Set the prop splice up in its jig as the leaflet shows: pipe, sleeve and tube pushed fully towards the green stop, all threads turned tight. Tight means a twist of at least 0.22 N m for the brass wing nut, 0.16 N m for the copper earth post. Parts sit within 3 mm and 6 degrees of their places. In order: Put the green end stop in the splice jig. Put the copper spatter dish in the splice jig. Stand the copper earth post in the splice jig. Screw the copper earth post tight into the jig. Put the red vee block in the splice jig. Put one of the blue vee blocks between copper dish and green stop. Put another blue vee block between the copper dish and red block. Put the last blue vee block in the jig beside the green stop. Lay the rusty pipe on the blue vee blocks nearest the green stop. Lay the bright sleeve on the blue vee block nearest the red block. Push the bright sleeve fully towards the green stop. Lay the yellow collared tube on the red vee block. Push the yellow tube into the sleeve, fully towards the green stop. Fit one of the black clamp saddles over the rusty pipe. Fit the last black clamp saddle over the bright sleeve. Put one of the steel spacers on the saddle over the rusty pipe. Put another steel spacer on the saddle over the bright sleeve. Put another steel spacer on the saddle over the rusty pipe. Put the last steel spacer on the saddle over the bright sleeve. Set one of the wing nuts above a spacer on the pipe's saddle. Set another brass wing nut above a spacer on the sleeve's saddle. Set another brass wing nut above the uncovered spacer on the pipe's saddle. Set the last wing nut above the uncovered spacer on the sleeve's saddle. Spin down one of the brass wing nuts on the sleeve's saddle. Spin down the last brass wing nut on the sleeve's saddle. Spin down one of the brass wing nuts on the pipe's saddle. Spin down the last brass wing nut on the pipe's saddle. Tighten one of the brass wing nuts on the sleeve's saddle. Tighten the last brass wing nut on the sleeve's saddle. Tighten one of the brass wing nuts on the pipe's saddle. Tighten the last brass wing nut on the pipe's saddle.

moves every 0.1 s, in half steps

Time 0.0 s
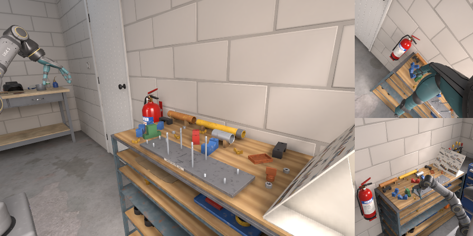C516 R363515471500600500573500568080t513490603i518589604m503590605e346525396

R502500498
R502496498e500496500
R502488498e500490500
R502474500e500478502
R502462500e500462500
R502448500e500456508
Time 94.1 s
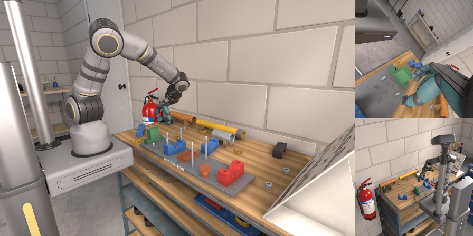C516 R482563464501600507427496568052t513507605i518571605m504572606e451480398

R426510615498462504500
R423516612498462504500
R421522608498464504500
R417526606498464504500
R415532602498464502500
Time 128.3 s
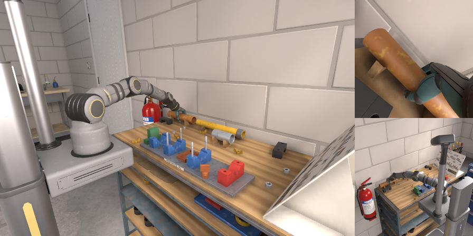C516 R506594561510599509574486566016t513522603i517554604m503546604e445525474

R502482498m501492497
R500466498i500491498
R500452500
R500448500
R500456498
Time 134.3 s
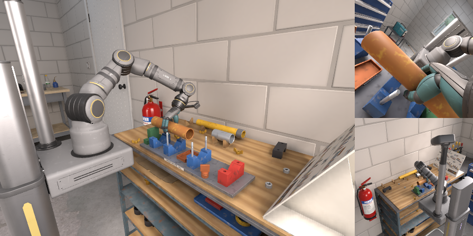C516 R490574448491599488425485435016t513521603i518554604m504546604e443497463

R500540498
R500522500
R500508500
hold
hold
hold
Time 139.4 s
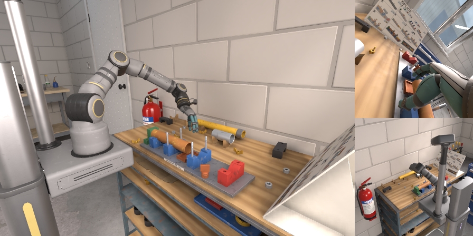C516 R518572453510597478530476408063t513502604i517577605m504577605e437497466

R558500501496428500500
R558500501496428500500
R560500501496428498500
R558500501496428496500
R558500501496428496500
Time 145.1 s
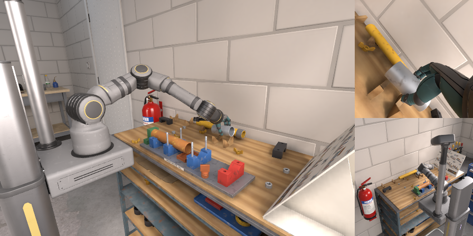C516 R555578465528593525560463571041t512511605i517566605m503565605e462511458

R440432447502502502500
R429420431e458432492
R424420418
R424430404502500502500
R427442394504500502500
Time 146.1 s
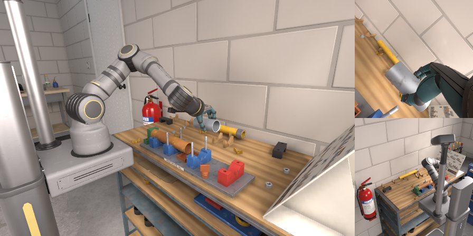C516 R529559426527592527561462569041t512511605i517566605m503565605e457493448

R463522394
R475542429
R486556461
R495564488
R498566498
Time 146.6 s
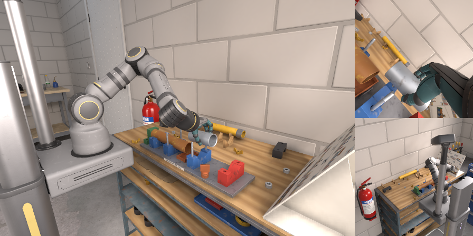C516 R524567412527592528561461569041t512511605i517566605m503565605e466497440

R500560500e528536495
R500550500
R500532500
hold
hold
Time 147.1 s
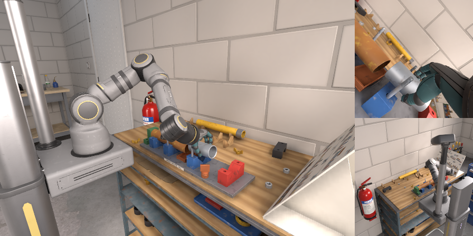C516 R524577412527592528561462569041t512511605i517566605m503565605e471502439

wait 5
R500498502
hold
hold
R502506500502500500500
R502514498
R504520498
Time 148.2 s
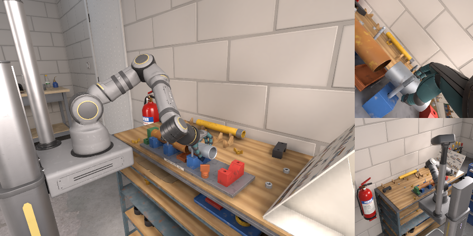C516 R524578412527592528561461569041t512511605i517566605m503565605e471503439

R502520498502500500500
R502520500
R500516500
R498510502
R496504504
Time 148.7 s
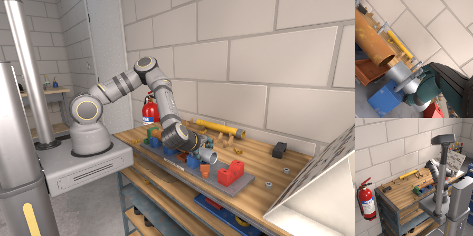C516 R524583412527592529561460569041t512511605i517566605m503565605e473505437

R496502504
R498500504
hold
hold
R500502502t501517497i500489498m500496499
Rt501500500i500499500m500499500
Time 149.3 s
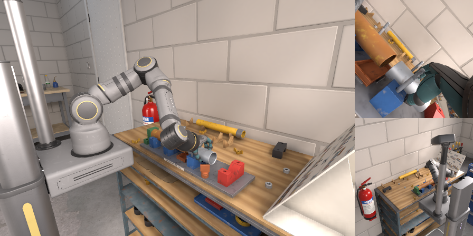C516 R524583412527592529561460568042t512511605i517566605m503565605e473505438

Rt500499500i500501500m500501500
Rt500499500i500502500m500502500
Rt500499500i500502500m500503500
Rt500498500i500503500m500503500
Rt500493499i500507500m500507500
Rt500495500i500505500
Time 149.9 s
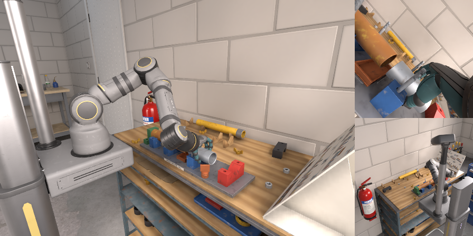C516 R524583413527592529561460569054t512505604i517572605m503571605e473506438

Rt501498500
hold
R504498496t500502500i501500500
R513498487
R521500479t500501500
R525500473
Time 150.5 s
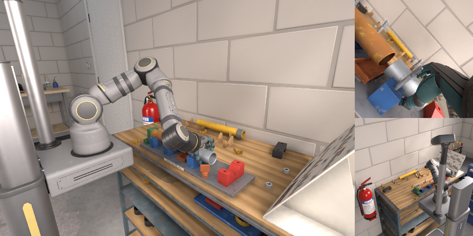C516 R525583412527592529561460569056t513504604i518573605m503574605e474506436

R521500479
hold
hold
hold
Rt500506500i500494500m500494500
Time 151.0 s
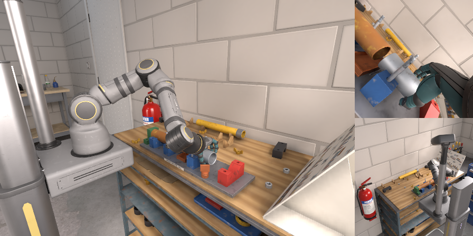C516 R528583408527592529561460569056t513505604i518573605m503574605e475507434

Rt500512500i500489500m500489500
Rt500512500i500488500m500488500
Rt500502500i499500500m500501500
Rt501513499i499494499m500501500
Rt502525495i499487497m501497498
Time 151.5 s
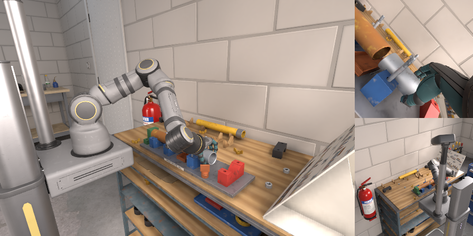C516 R528583408527592529561460568043t513511605i517566605m503567605e475507434

Rt502531492i500482496m501492498
Ri500481496
R496498504t503531491i500477494m500489498
R487498511m500488498
R483498517t502523495i499481497m500491499e491496518
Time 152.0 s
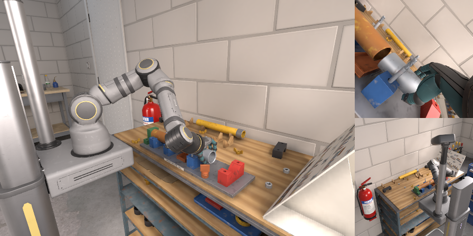C516 R527583409527592529561460568040t513513604i519566605m504565605e475507435

R483498517t502524494i499481496m500491498
R487498515t502528492i499479495
R489498512t502526494i499480496
R492498510t502528493i499479495m500490498
Rt502522495i499483496m500493498
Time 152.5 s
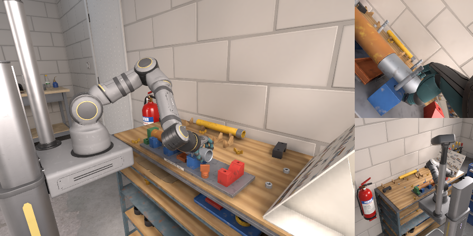C516 R525583412527592529561460568040t512513604i518566605m503565605e473506437

Rt502524494m500492498
Rt503527493i500480496m500491498
Rt504530492i500479495m500490498
Rt504531491i500478495
hold
R504494496500502500500m501490497
R508492490502504500500
R510496490
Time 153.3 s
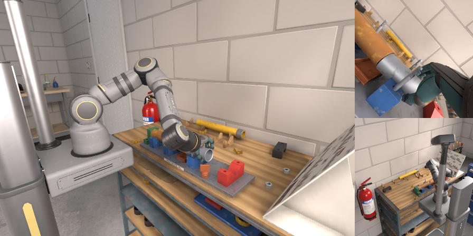C516 R525583411527592529562460567040t512513604i518565605m503565605e473506437

R508504492t504528493i499480495m500491498
R502510498t504530492i499479495
R498508504t504532491m500490498
Rt504529492i499480495m500491498
Rt503524494i499483496m500493498
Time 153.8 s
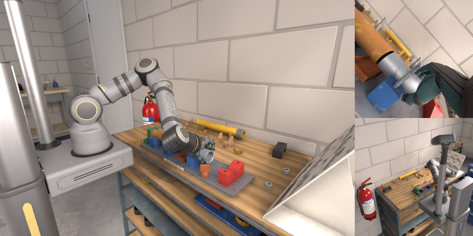C516 R525584411527592529563460567040t513513604i518565605m503565605e474507436

Rt503527493i499481496m500492498
Rt503530492i499479495m500491498
Rt504532491m500490498
hold
Rt502517497i499489498m500495499
Rt499500500i501500500m501500500
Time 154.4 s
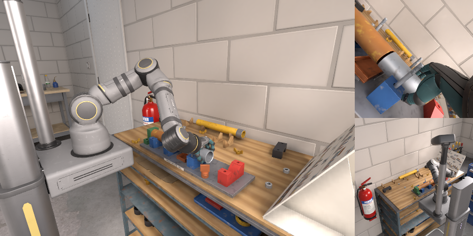C516 R525584411527592530563460567040t513512604i518565605m503565605e474507436

Rt500499500i500501500m500501500
Rt500499500i500502500m500502500
Rt500499500i500502500m500503500
Rt500498500i500503500m500503500
Rt500493500i500508500m500508500
Rm500506500
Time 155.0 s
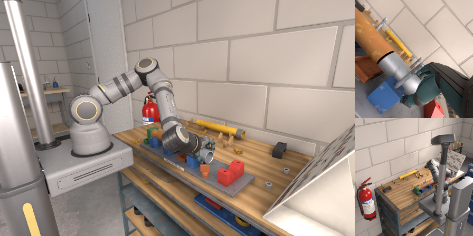C516 R525584411527592529563460567050t513507605i518570605m503569605e474507437

Rt500497500i500506500
Ri500501500
R502500498t500501500i500499500
R506500492
R511500488
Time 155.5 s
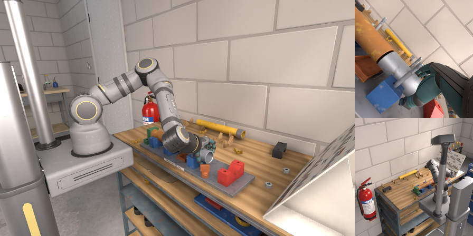C516 R526584411527592529563460567057t513504605i518574605m503574605e474507436

R513500487
R511500488
hold
hold
hold
Rt500505500i500495500m500494500
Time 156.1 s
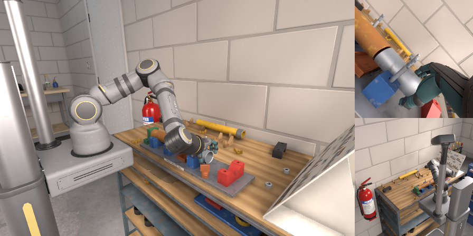C516 R527584409527592530563460567057t513504605i518574605m503574605e475508435

Rt500511500i500489500m500489500
Rt500512500i500488500m500488500
Rt500511500i500490500m500495500
Rt499500500i500499500m501500500
R500498500t500511499i499493499m501497499
Rt501523495i499485497m500492498
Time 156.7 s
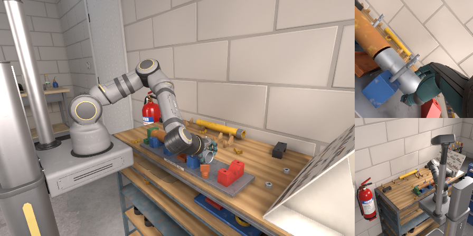C516 R527584409527592529563460567042t513511605i518566606m504565605e475508435

Rt503532491i499479495m500489497
R500498502
R496498506t503531491i500477494m500487497
R494498510t502528491i500477493m500487497
R489500512t501520494i500482495
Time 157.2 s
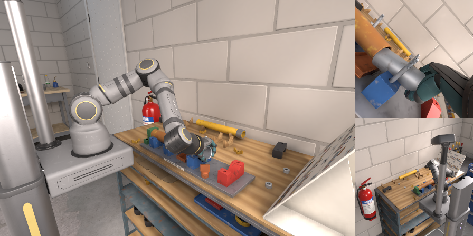C516 R527584409527592529563460567020t513524603i517559604m503553603e475507435

R489500512t502515496i500485497m500498500
R489500512t502510498i500489498m500501501
Rt503506499i500492499m501503501
Rt503503500i501493500
Rt503501501i501495500m500503501
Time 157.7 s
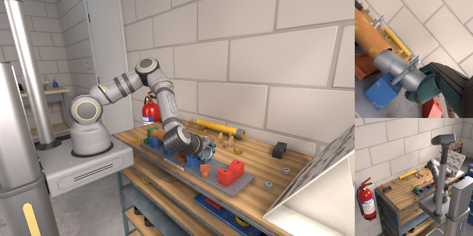C516 R526584410527592530563460566023t511521603i517560605m504555604e475507436

Rt503500501i501495500
Rt502500500i500497499
Rt500502500i500499500m500499500
Rt499502499i500501500
Rt499501499i500502500m501500499
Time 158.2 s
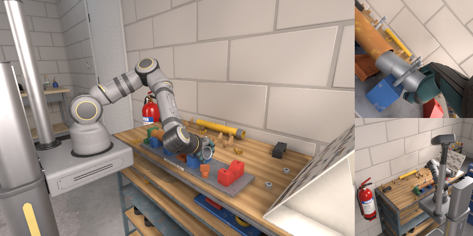C516 R526584410527592529563460567028t511518604i517562605m503556605e474507436

Rt500500499i500502500m501502500
Rt500499500i500502500m500503500
Rt501495500i500505500m500509500
Rt501488501i500511500m500516500
Rt502484500i500511500m500518500
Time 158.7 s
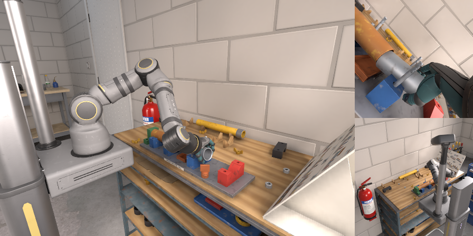C516 R526584411527592530563460567041t511512604i517568605m504565605e474507436

Rt502485500i500507500m500511500
Rt501493500
Rt500501500
hold
Rm500499500
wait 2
R502492496500508500500
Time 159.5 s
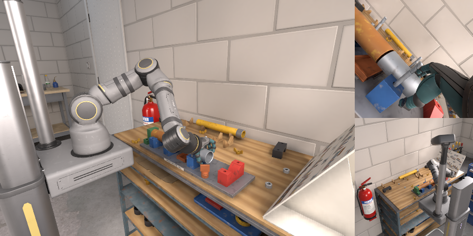C516 R526584411527592529563460567059t513503604i517575606m504575605e474507436

R502486492500514498500
R500488492500516498500
R498498494500512500500
R500502496500508500500
hold
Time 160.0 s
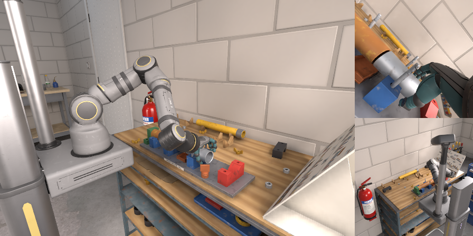C516 R526583409530591527568460561059t513503604i517575606m504575605e473504437

hold
Rt500504501i500498500m500497501
R500500502t500510501i500493500m500492501
Rt500513500i500489500m500488500
Ri500489500m500488500
